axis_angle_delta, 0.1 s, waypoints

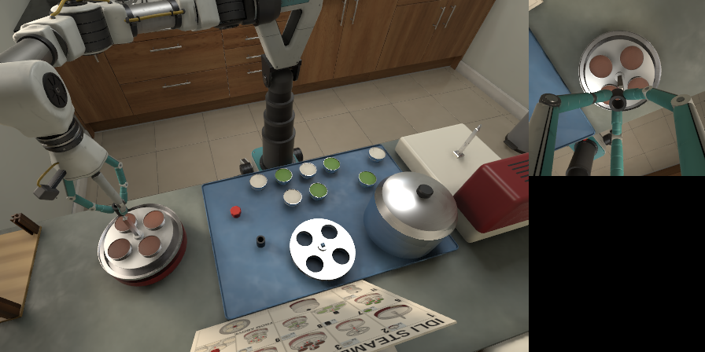R 504 -605 215, 0 1 -100, -87 -49 0, 18, tips 0 -14 199, 14 9 199, -14 8 199. Base. Camera 922 -425 734, -58 22 -79, 36 93 -1

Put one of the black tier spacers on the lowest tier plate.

position: -0.2 -0.6 -0.4; rotation: -0.38 -0.87 -0.31 0.2; gripper: 0.4; thumb: 0.0 0.7 -0.2; index: -1.0 -0.4 -0.3; middle: 1.1 -0.6 -0.3
base: 0.0 0.0 0.0
